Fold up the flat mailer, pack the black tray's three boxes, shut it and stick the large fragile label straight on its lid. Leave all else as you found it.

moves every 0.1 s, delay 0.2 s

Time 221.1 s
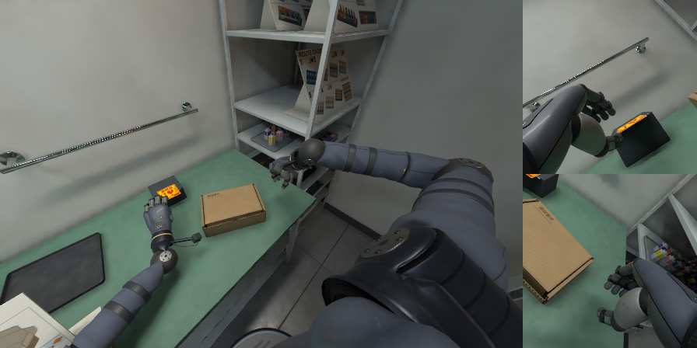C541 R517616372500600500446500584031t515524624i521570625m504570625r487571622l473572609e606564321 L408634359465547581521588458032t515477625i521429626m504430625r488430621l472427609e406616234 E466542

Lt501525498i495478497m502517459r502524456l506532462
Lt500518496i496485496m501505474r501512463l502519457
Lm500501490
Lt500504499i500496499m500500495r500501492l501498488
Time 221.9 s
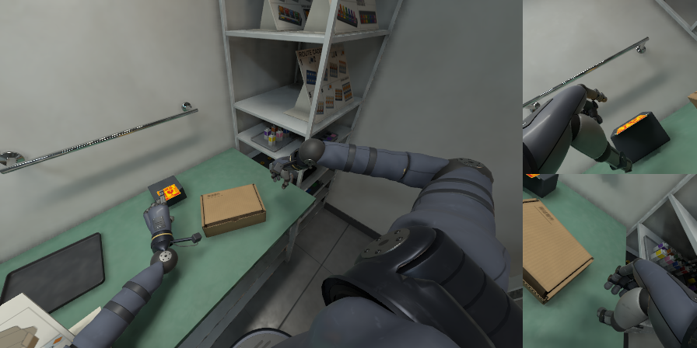C541 R517616372500600500446500584031t515524624i521570625m504570625r487571622l473572609e606564321 L408634359465547581521588458072t515512623i515394623m506456575r490461569l478461561e406616234 E466542

L498505504502500502500t500491501i500509502
L494512510505500504500t500489501i500516502
L493513513505500504500t500488501i500517501
L493507512t500488500i500513500
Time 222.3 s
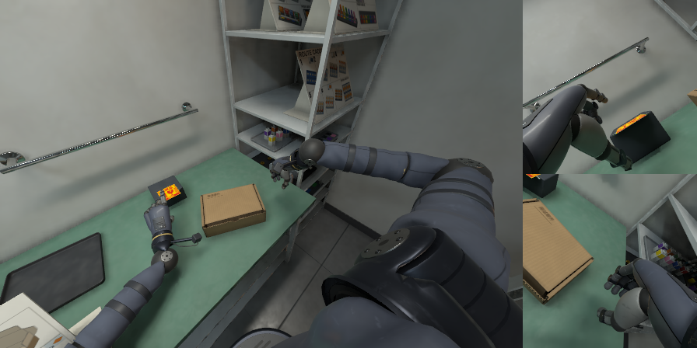C541 R517616372500600500446500584031t515524624i521570625m504570625r487571622l473572609e606564321 L407636360464544582519590460065t515507624i515399625m506457574r490460566l478461559e406616235 E466542

L493503510t500488500i500511500
L492500509t500487500i500513500
L493500508t500488500i500512500
L493500508t500489500i500511500
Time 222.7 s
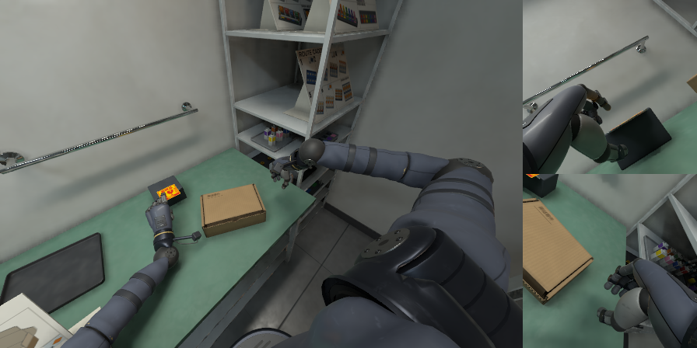C541 R517616372500600500446500584031t515524624i521570625m504570625r487571622l473572609e606564321 L404638365463541584516591463041t515493624i516417625m506457574r490460566l478461559e409615242 E466542

L493500507t500491500i500505500
L493501506t500501500i500502500
L494500504t500495499i500508498m500500499r500500499
Lt500498500i500501500m500499500r500500501
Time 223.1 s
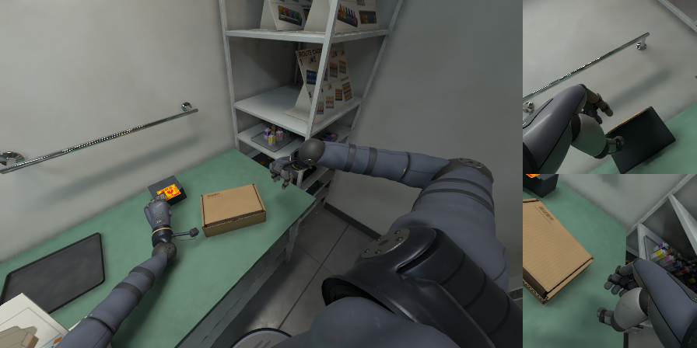C541 R517616372500600500446500584031t515524624i521570625m504570625r487571622l473572609e606564321 L401639369463541583517591463022t515480625i516429626m506457574r490460566l478461559e410613246 E466542

Lt500495500
Lt500496500i500502500r500499500
Lt499500500i499500500
Lt499496500i499504500
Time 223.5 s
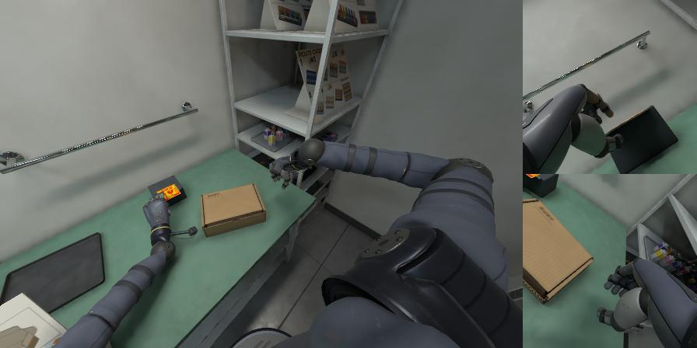C541 R517616372500600500446500584031t515524624i521570625m504570625r487571622l473572609e606564321 L400639369463541583516591463017t515476624i516432625m506456574r490460566l478461559e410612247 E466542

Lt500496500i500503500
Li500504500
Lt500496500i500505500r500501500
Lt500496500
Lt500496500i500505500
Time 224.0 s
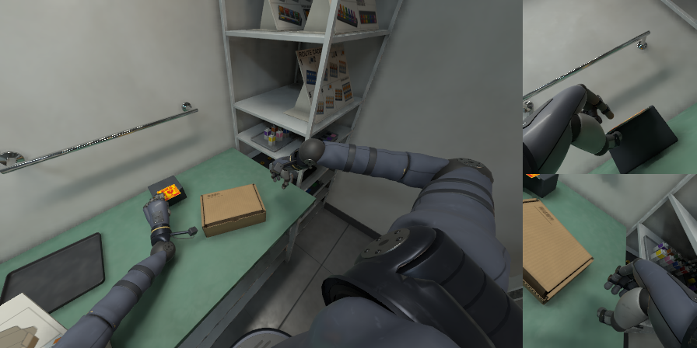C541 R517616372500600500446500584031t515524624i521570625m504570625r487571622l473572609e606564321 L400639369463541583517591463013t515473624i515435625m506456574r490459566l478461559e410612246 E466542

L500500500t500496500i501505500
Lt500496500i501505500m500501500
Lt500496500i501505500
Lt500496500i500505500
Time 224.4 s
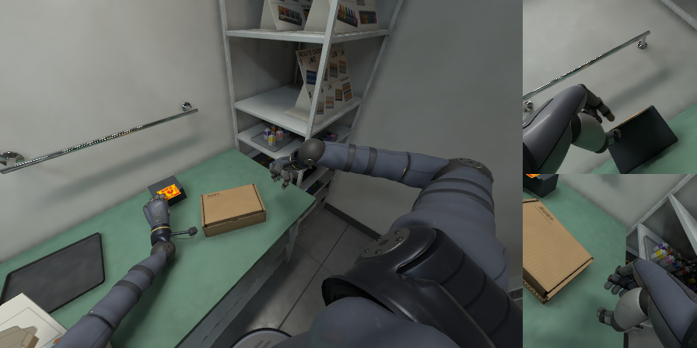C541 R517616372500600500446500584031t515524624i521570625m504570625r487571622l473572609e606564321 L400639369463541583517591463005t515468624i516441626m506456574r490460566l478461559e410612247 E466542

Lt500496500i500505500
Lt500496500i501505500
Lt500496500i501504500
Lt500496500
